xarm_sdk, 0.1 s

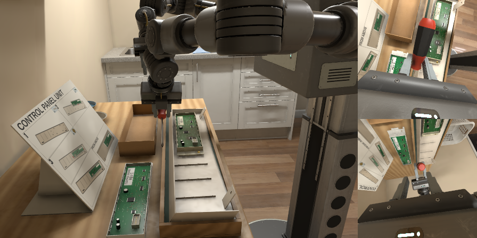R 530 -83 311, 0 71 -71, -100 0 0, 46. L 524 45 205, -4 -55 -84, -99 13 -4, 28. Base. Camera 609 842 516, -16 -91 -38, -98 18 -3
right.set_servo_cartesian([530.0, -83.3, 311.1, 179.8, 45.0, -90.1])
right.set_gripper_position(352)
left.set_servo_cartesian([524.0, 44.9, 205.2, -177.5, -33.0, -98.8])
left.set_gripper_position(214)
base.move(0.0, 0.0, 0.0)

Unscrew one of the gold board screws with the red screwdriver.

right.set_servo_cartesian([530.0, -83.5, 311.0, 179.8, 45.0, -90.1])
left.set_servo_cartesian([527.7, 10.9, 221.8, -179.4, -42.4, -92.1])
left.set_gripper_position(0)
